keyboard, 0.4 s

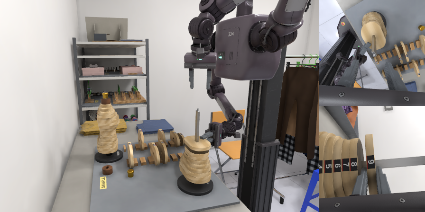R 191 366 892, -73 0 -69, -1 -100 0, 14. L 154 112 815, 7 97 23, -96 0 28, 49. Base. Camera 580, 0 23 97, 100 0 0

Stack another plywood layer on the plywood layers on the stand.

R> z10
